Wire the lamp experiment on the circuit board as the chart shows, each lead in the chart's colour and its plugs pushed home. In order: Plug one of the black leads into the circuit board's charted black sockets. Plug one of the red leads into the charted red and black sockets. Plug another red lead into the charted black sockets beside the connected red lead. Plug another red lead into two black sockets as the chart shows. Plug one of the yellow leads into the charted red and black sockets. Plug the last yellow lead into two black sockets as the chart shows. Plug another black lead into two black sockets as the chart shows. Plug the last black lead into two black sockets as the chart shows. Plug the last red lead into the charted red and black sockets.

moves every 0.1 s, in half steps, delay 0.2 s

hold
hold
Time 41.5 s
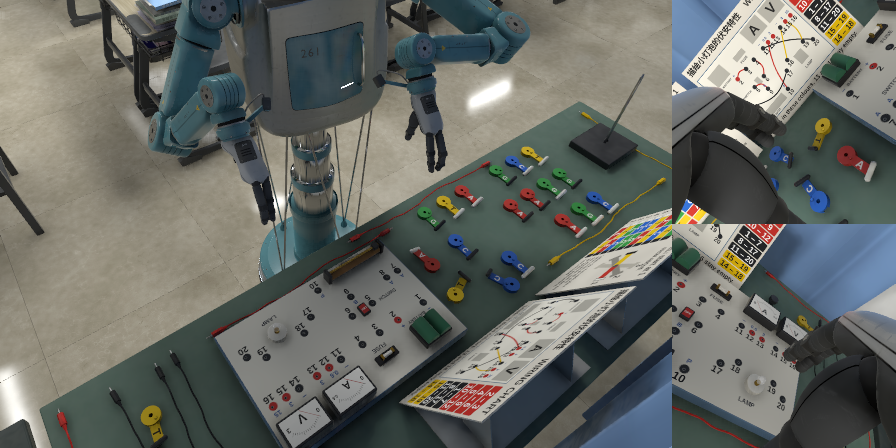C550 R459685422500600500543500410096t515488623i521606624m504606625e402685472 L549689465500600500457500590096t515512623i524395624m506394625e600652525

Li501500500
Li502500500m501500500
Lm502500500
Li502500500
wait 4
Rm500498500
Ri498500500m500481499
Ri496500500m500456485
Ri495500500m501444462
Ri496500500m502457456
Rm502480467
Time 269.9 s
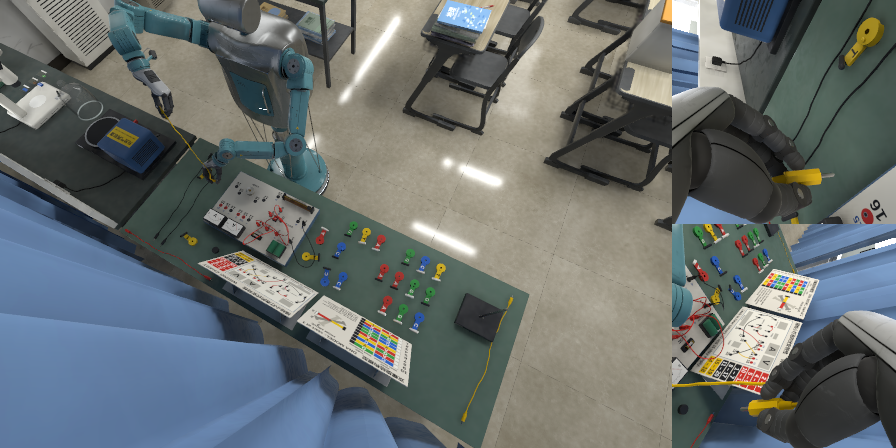C566 R336700447475589462584500445005t515535624i524555625m506554625e298675539 L341800437486589457595500469008t515464625i524440625m506442626e438770462

Lt500493497i499502499m500501498
Lt501488496i499503499m500502498
Lt501488496i499505498m500504498
Lt501490497i499506498
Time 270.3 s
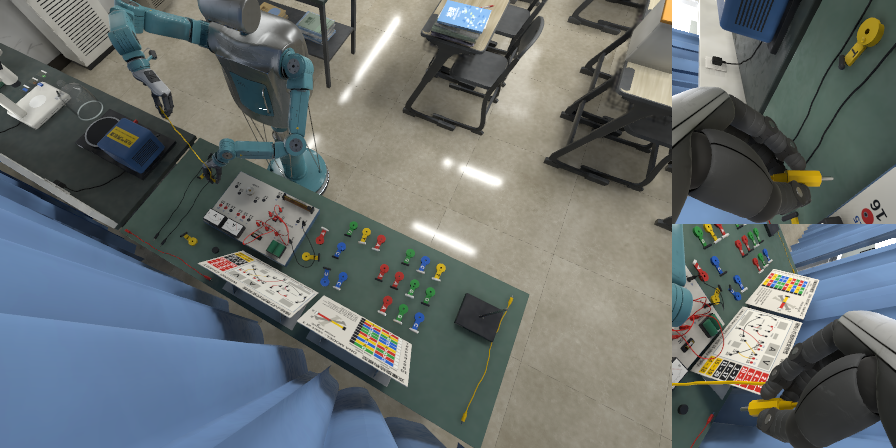C566 R336700447475589462584500445005t515535624i524555625m506554625e298675539 L341800437486589456595500469006t515463624i524440626m507443625e439770462

hold
Li499507498
R500504500 L504498501t502492498
R498516502 L512488502
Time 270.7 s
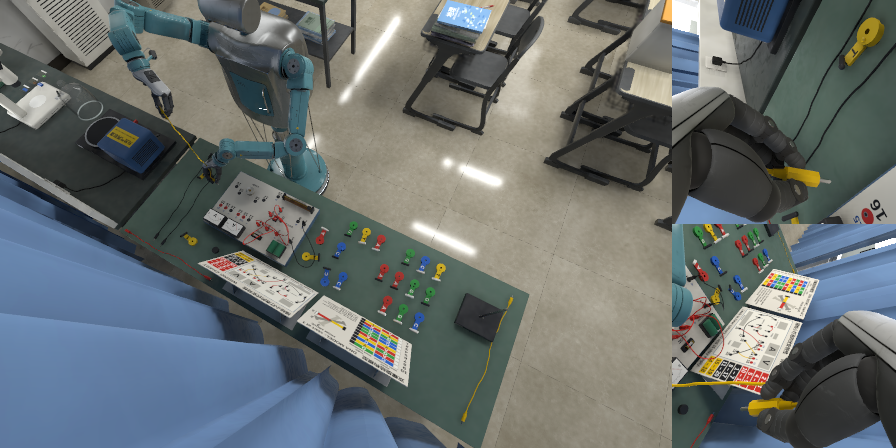C566 R336700447475589462584500445005t515535624i524555625m506554625e298675539 L341800437486589456595500469004t515461624i524440626m507445624e439770462

R493536505500502500500 L524474503502498500500
R491564509500504500500 L542454504502494500500
R486590512500506500500e469516518 L558438504500492500500
R484608516500506500500e471516520 L564432505500490500500
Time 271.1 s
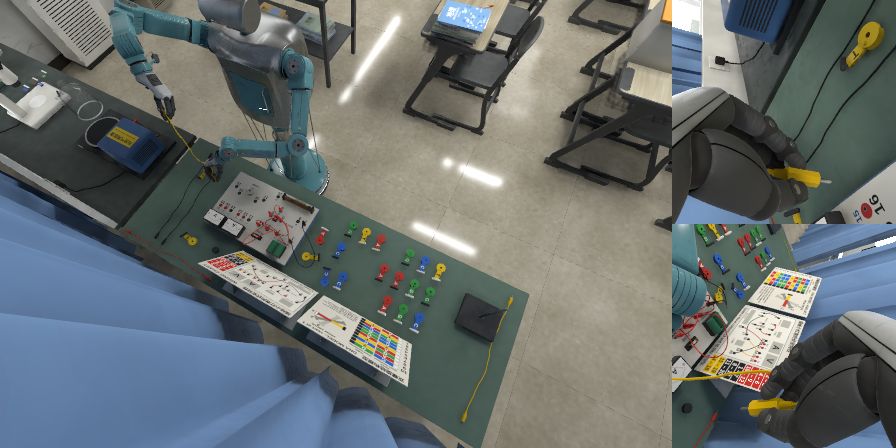C566 R335706448474589462583500444005t515535624i524555625m506554625e296676539 L345796438486589457595500470004t515461624i524440626m507445624e441769461

R483616518500508500500e474518517 L560436504500492498500t503491497i498507497
R483618518500508498500e477522509 L544454504500494498500t502490497i498506498m499504499
R484618516500506498500e484518502 L526472502
R484618516500506500500e491516495 L512490500
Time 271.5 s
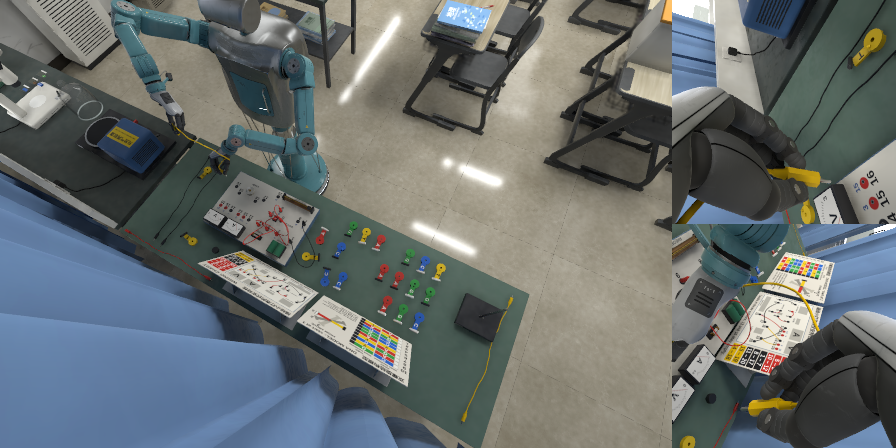C566 R331730451472589464580500440005t515535624i524555625m506554625e290680543 L358782439489589456597500476003t515461624i524440625m507445624e451765458

R483618518500508500500e483534490
R483618518502508500500e476552485
R484614516500508500500
R486606514500506500500
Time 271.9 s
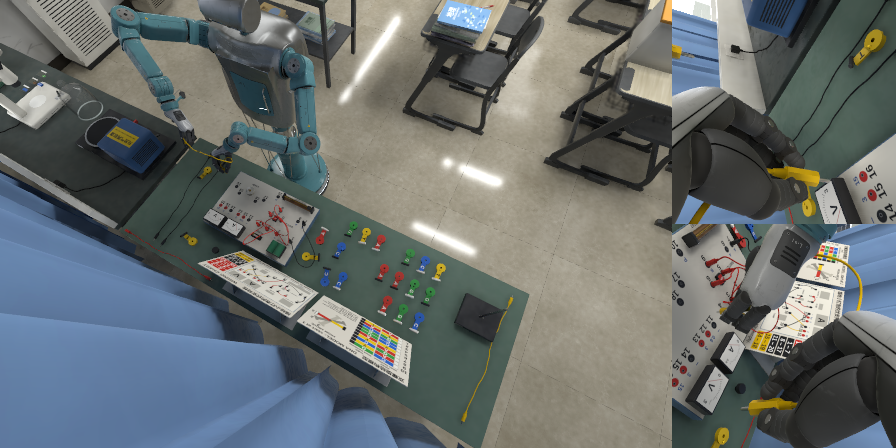C566 R328756455471589465576500435005t515535624i524555625m506554625e286685542 L360780439489589456597500477002t515460624i524439626m506446625e453764458

R488592513500506500500
R491564509
R493536505
R498514502
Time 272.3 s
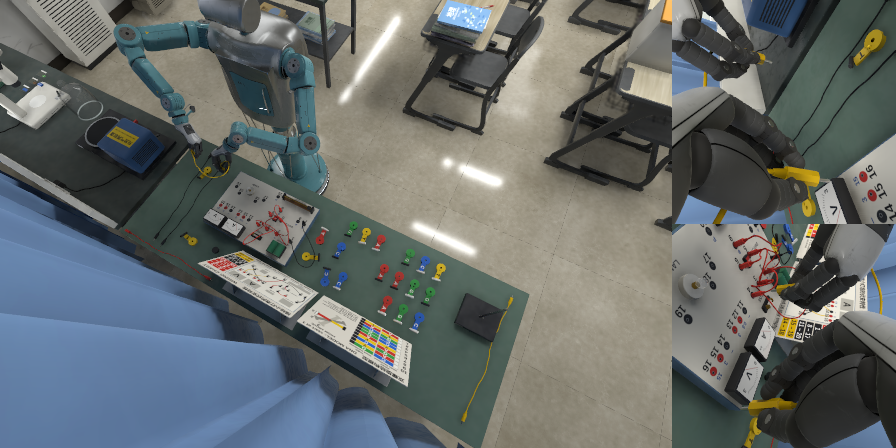C566 R325777458469589467573500432005t515535624i524555625m506554625e280700539 L360780439490589456597500477002t515460624i524439626m506446625e453764458

R500504500
R500500500
hold
hold
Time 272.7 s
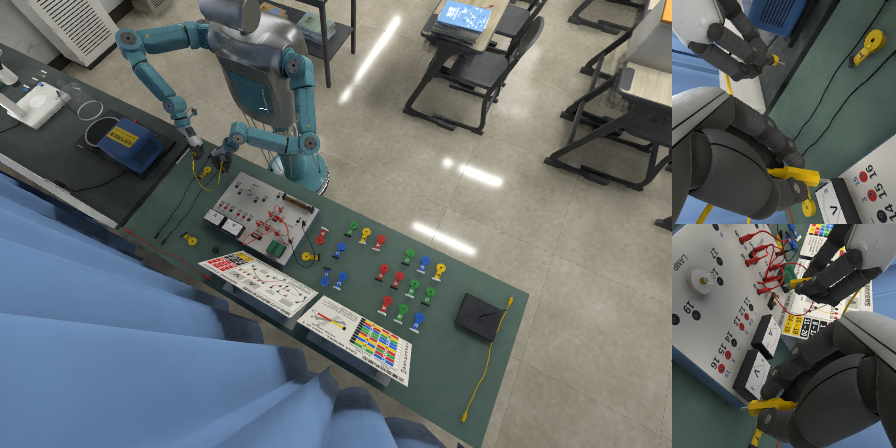C566 R324780458469589467573500432005t515535624i524555625m506554625e279704539 L360780439490589456597500477002t515460624i524439626m506446625e453764458

hold
hold
hold
hold
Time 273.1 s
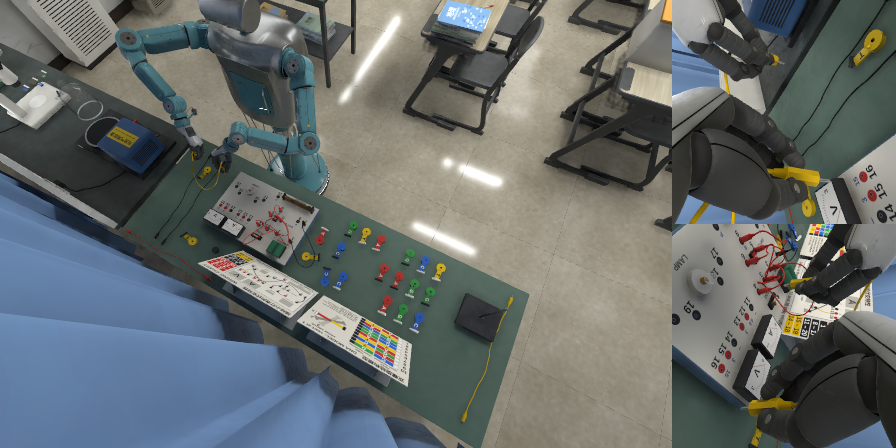C566 R324780458469589467573500432005t515535624i524555625m506554625e279704539 L360780439490589456597500477002t515460624i524439626m506446625e453764458

R493506489 L495508493500500502500
R487516474 L488522482501500504500
R477534448 L476542467503500506500
R465544429 L466560451505500511500
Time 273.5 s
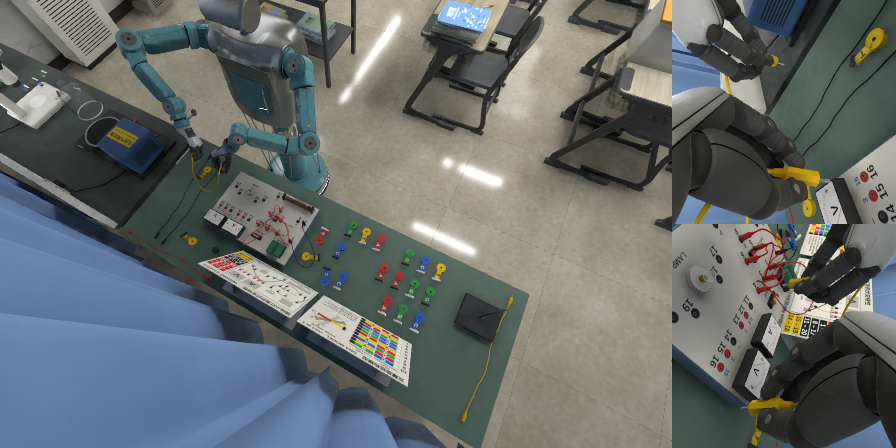C566 R323781457469589467573500432005t515535624i524555625m506554625e279704539 L359782438489589456597501477002t515460624i524439626m506446625e453764458

R462550420e527542453 L462574440506500515500e493514509
R464548422e522560459 L458580438506500517500e474522515
R472536442e516554470 L459580442504500515500
R481520463 L466578451502500512500
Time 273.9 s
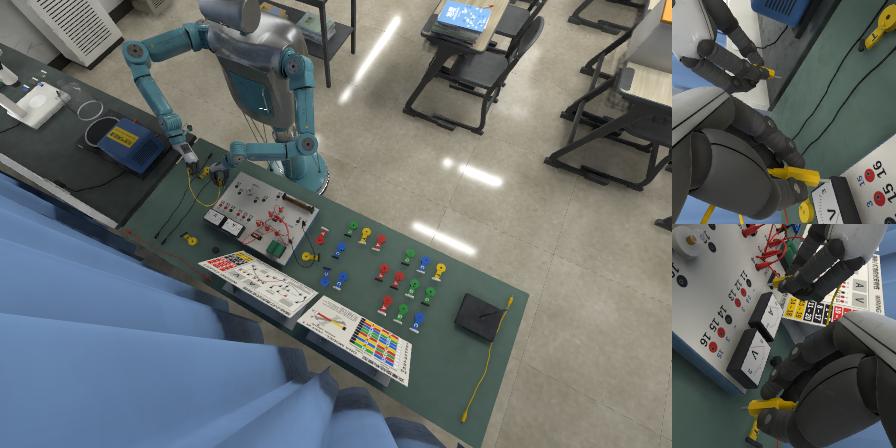C566 R316791442469590468573500432005t515535624i524555625m506554625e284710530 L352795427481590460597510477002t515460624i524439626m506446625e451767460

R490508483 L478572467501498508500
L488566482
L495556491500500502500
R500500500 L499546496
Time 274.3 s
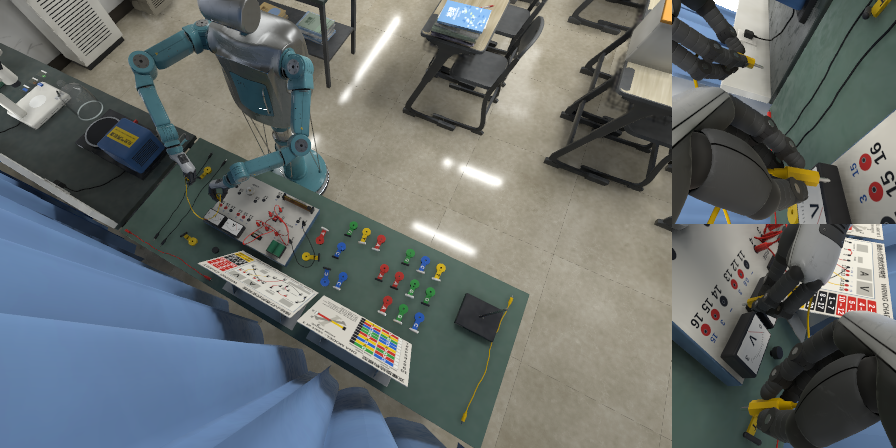C566 R313795435469589467573500432005t515535624i524555625m506554625e287717525 L345812418475589462596518478002t515460624i524439626m506446625e443771463

L500534500
L500522502
L500510500
L500502500
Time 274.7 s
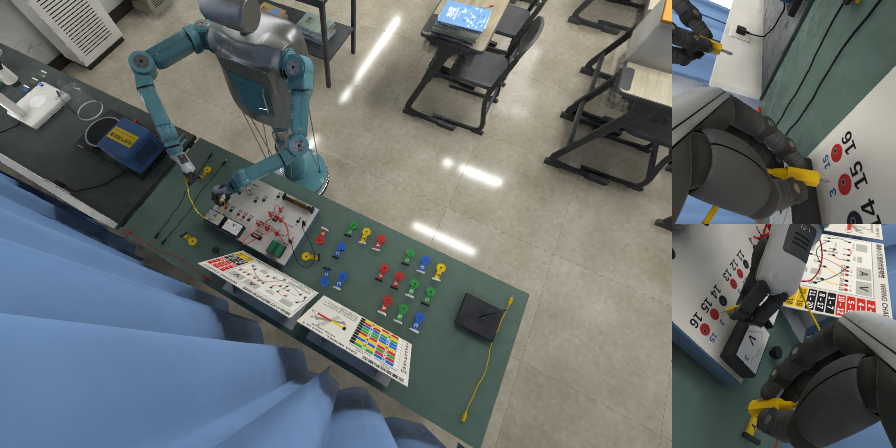C566 R313795435469589467573500432005t515535624i524555625m506554625e287717525 L345820417474589462596518478002t515460624i524439626m506446625e440773465

hold
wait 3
L500506502497500504500
L500510502497500506500
L500510500
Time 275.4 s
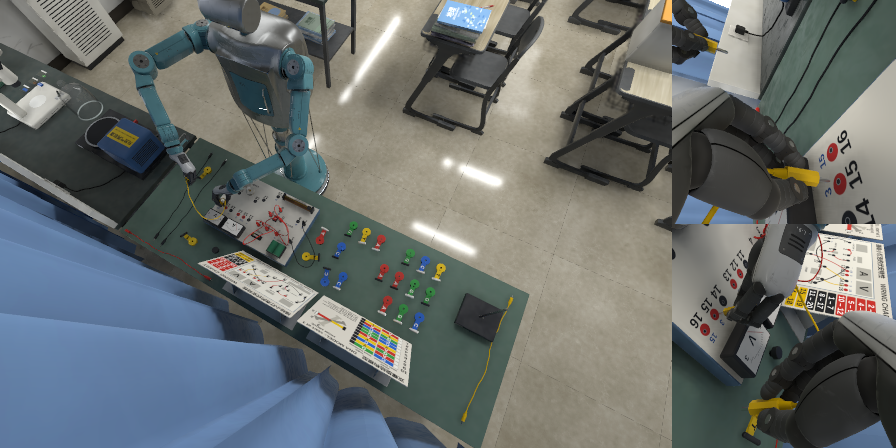C566 R313795435469589467573500432005t515535624i524555625m506554625e287717525 L345821418474589462596518478002t515460624i524439626m506446625e440774465

L500510500
L500510502
L500508502
L500506500
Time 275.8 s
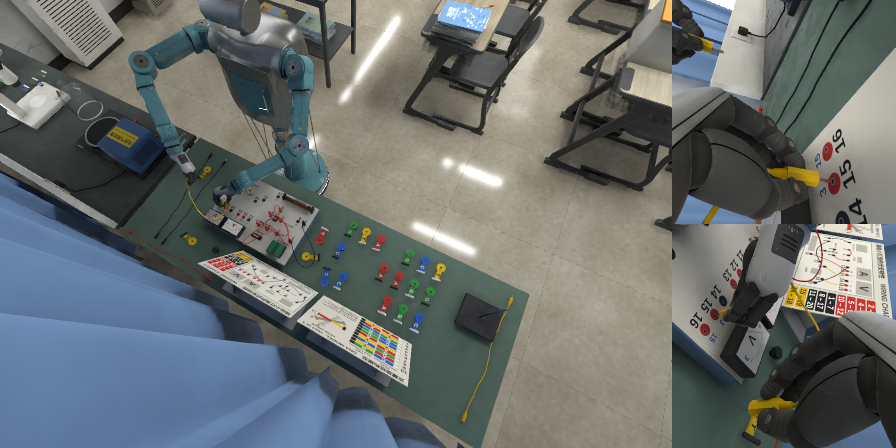C566 R313795435469589467573500432005t515535624i524555625m506554625e287717525 L345823418472588461595520477002t515460624i524439626m506446625e440775466

L500504500
L500504500
hold
hold
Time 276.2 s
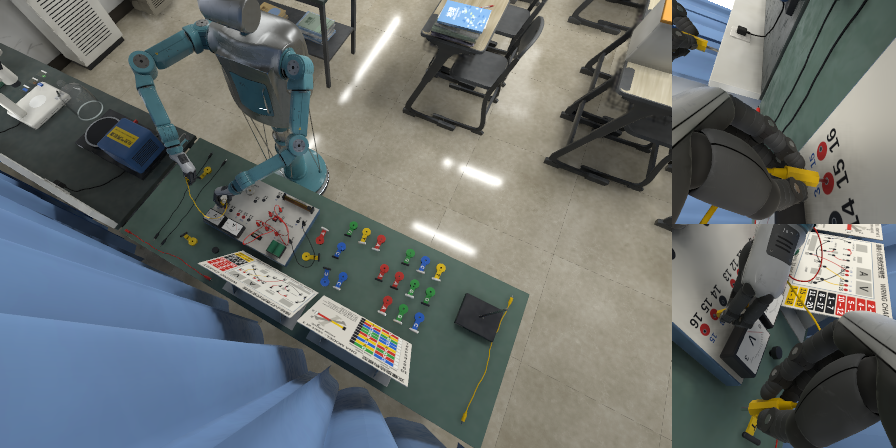C566 R313795435469589467573500432005t515535624i524555625m506554625e287717525 L345824418472588461595520478002t514460624i524439626m506446625e440775467

L502508500t502488496i499509498m500504498
L502512500t503481492i498512496m500507496
L502514500t504480492i498513496m500508496
L504514499t504480492i497514495m500508496
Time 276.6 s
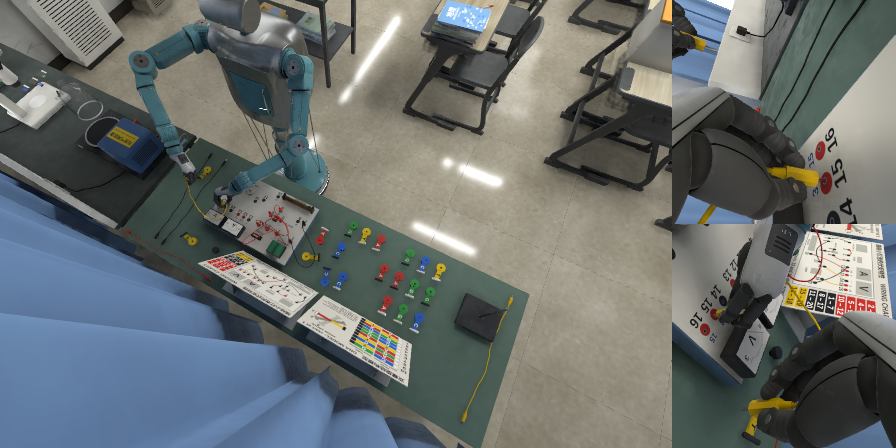C566 R313795435469589467573500432005t515535624i524555625m506554625e287717525 L345825418472587461595520477001t514459624i524439626m506447624e440775467

L503512496t505481492m499508496
L505516497
L504518499
L504520499
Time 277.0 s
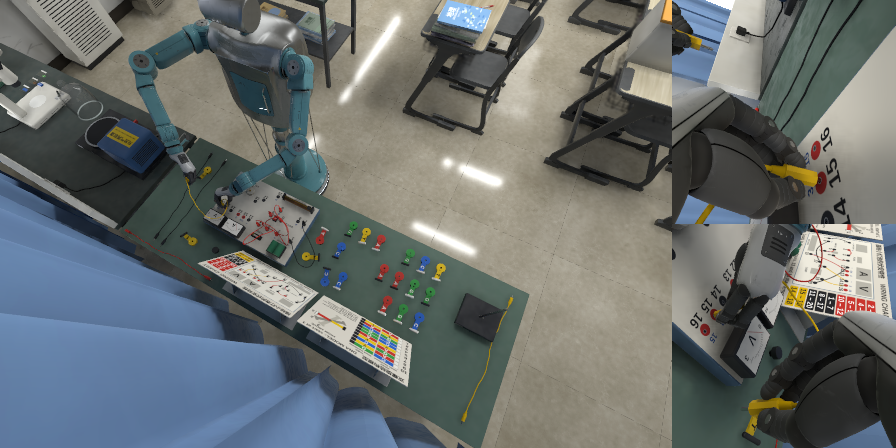C566 R313795435469589467573500432005t515535624i524555625m506554625e287717525 L345826418471587461595521477000t513458623i524439626m506448624e439776467

L506522497
L506524497
L506526499
L504520499
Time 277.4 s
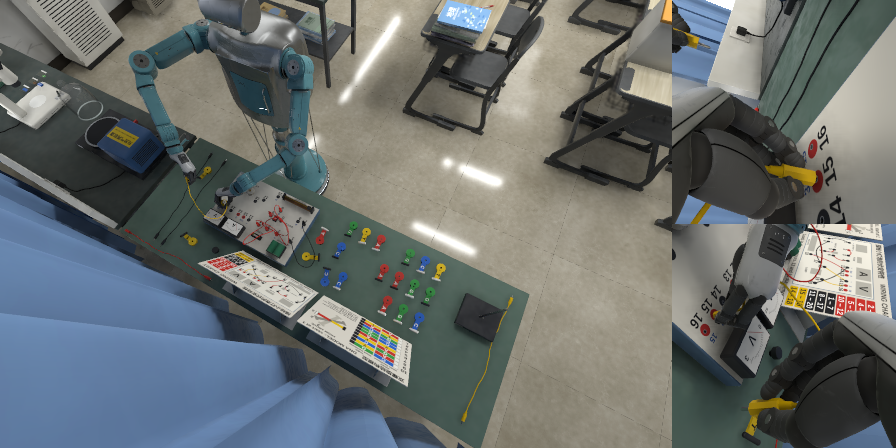C566 R313795435469589467573500432005t515535624i524555625m506554625e287717525 L345827418471587461595521477000t513458623i524439626m505448624e439776468

L506520499
Lt507482493i497516495m500507497
hold
hold
L504512501500500498500t503491497i499509497m500504498
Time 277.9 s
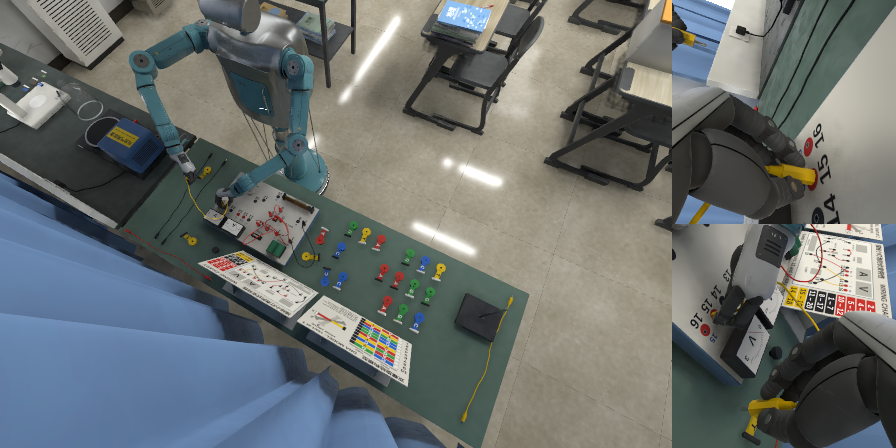C566 R313795435469589467573500432005t515535624i524555625m506554625e287717525 L345828418471587461595522477000t513457623i524438626m506448624e439776468

L502504500500500500500t500501500i500501500m500501500
L500502498t500501500i500499500m500499500
L500500498t500501500i499498500m500498500
L500498500t500502499i499498499m500498499
L500496500t500503499i500498499m500497499
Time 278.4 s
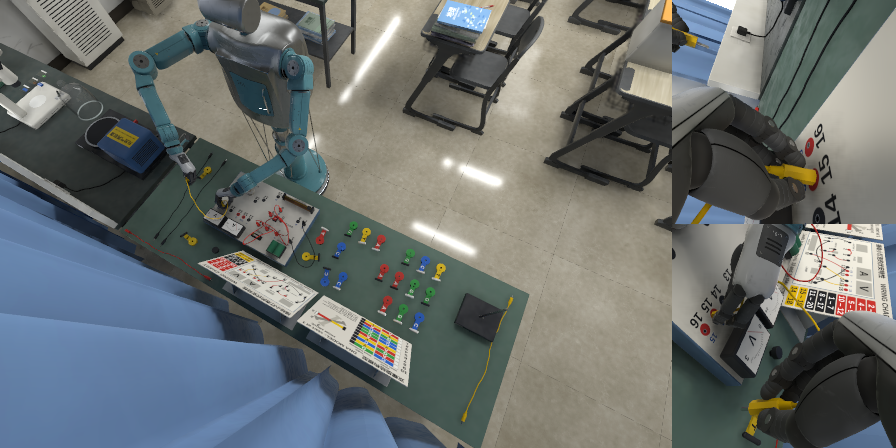C566 R313795435469589467573500432005t515535624i524555625m506554625e287717525 L345828418470587461595522477002t513459624i524437627m506447625e439776468

L502490502t501509500i500496499m500492500
L505482507t502508501i500497499m500490501
L510466514t502507502i500500499m501490502
R502500500 L517450523i500503500m501494501
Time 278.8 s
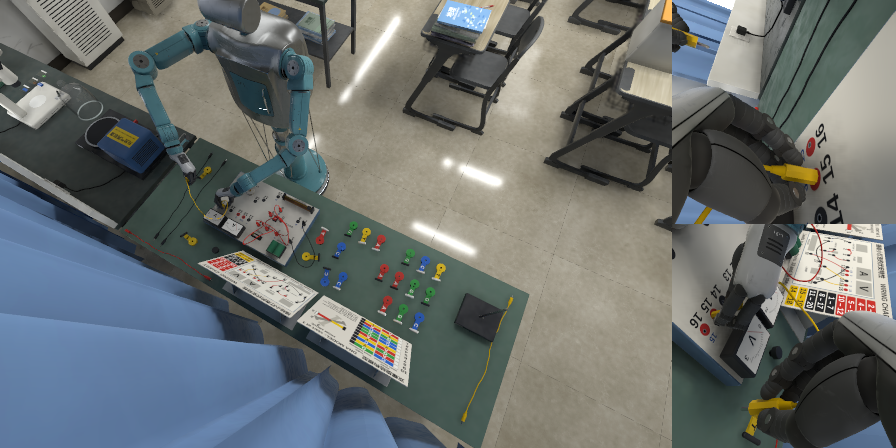C566 R313795435469589467573500432005t515535624i524555625m506554625e287717525 L345827418471587461595522477009t513462623i524434626m506443624e440776468

R516504500500502500500 L528434528i500504500m501500500
R536510503500504498500 L542422532500500498500
R566518507503508496500 L563426525499500492500m500503500
R594526509503512494500 L583438511498500488500
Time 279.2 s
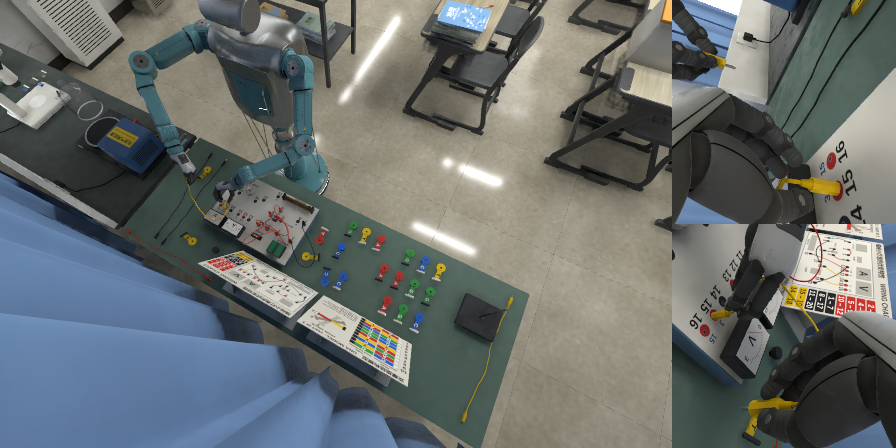C566 R314795435469589467573500431005t515535624i524555625m506554625e288717525 L349817422471587460595521477020t515469625i524435625m506434625e448776467

R614530507501512492500 L599450497496500485500
R620530508501514490500 L609458488496500483500
R618532510501514492500 L605464486496500481500
R608536509501512492500e555550467 L595468487498500484500
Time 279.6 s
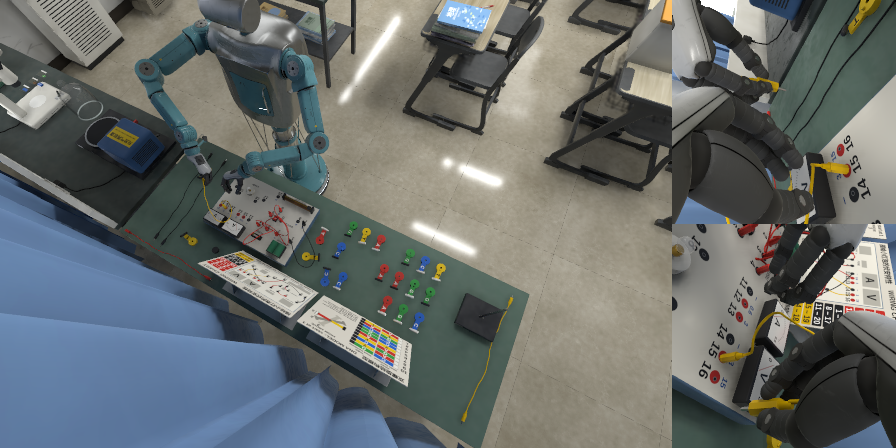C566 R333800437471591471568498426005t515535624i524555625m506554625e292725520 L366803425478588458596513477018t515469625i524437625m506436625e465771465

R582544507501508494500 L570476489500500488500
R550550505501506496500 L545486494499500492500
R522556501 L521494497
R506554501 L506498499500500498500
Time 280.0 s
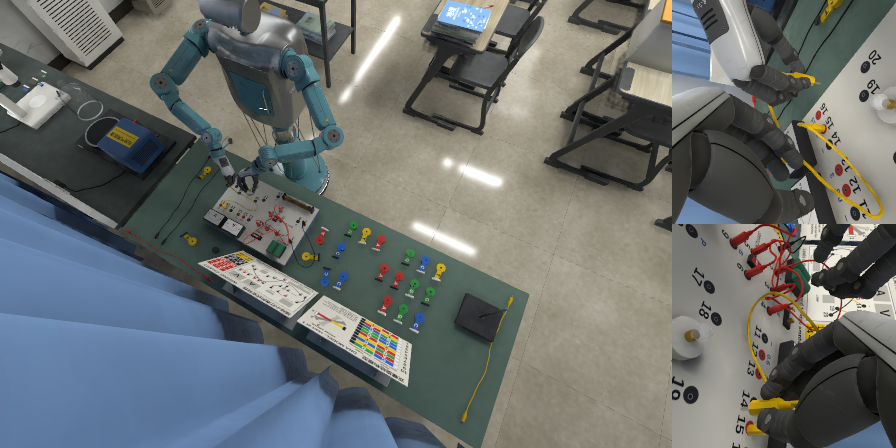C566 R356808439473593475561496421005t515535624i524555625m506554625e303737514 L386796423488589456597502477018t515469625i524437625m506436625e479762464

R502540500
R500524500
R500512500
hold
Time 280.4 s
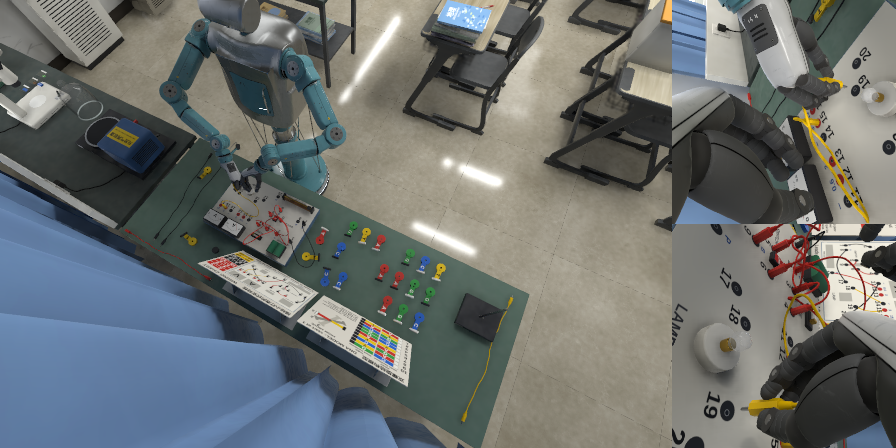C566 R359819439474593475559495420005t515535624i524555625m506554625e307745514 L389795422490589456597500477018t515469625i524437625m506436625e481761464

hold
hold
R498504500502500502500
R496510499504500503500
R498512500504500503500
